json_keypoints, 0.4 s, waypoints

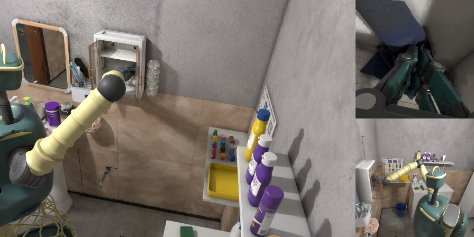R 803 195 1362, 94 33 -2, 2 1 100, 5. Base. Camera 14 -1268 2110, 52 65 -55, 82 -57 11
{"arm": {"points": [690.0, 155.3, 1364.4, 802.8, 195.2, 1349.2, 803.3, 195.4, 1374.5]}, "base": [0.0, 0.0, 0.000]}

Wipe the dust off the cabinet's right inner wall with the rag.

{"arm": {"points": [689.1, 152.9, 1363.4, 803.1, 190.0, 1349.8, 803.4, 190.1, 1373.9]}}
